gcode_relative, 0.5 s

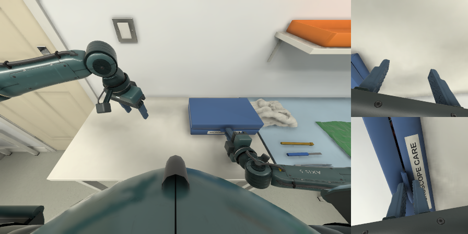R 410 -235 54, 93 1 -36, -36 1 -93, 13. L 419 147 173, 15 -11 -98, 44 90 -3, 70. Base. Head 0 48. Camera 107 1 492, 67 0 -74, 0 -100 0

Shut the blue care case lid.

T1 G91 G1 X-0.2 Y0.0 Z-2.6 A0.0 B0.0 C0.0 S12.0
